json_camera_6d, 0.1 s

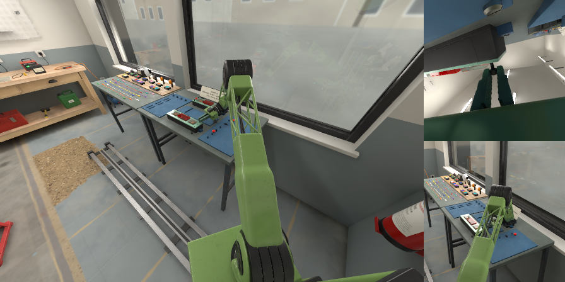R -96 -149 1035, -79 53 -32, 60 54 -59, 12. Base. Head -16 42. Camera 1474, 0 -74 -67
{"arm": {"position": [-0.096, -0.149, 1.035], "rotation": [0.137, 0.659, 0.739, 0.601, 0.538, -0.591], "gripper": 0.012}, "base": [0.000, 0.000, 0.000], "head": [-0.279, 0.735]}

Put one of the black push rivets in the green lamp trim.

{"arm": {"position": [-0.096, -0.146, 1.038], "rotation": [0.138, 0.659, 0.739, 0.601, 0.538, -0.592], "gripper": 0.003}, "base": [0.000, 0.000, 0.000], "head": [-0.280, 0.735]}
